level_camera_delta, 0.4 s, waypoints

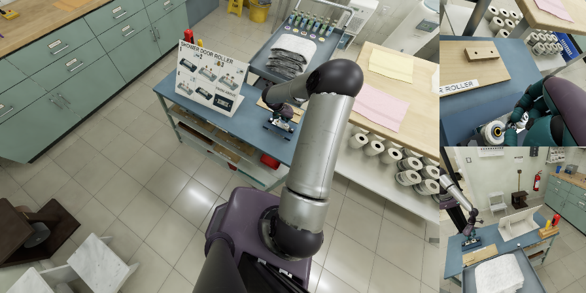R 330 724 523, 0 100 0, 100 0 9, 3, tips 18 33 107, 18 58 108, 6 44 65, -10 42 57, -22 41 52. Base. Camera 1580, 0 90 44, 100 0 0

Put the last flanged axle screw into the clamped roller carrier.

R497505502500501501497t500504498i501496498m500500501r500500500l500500500
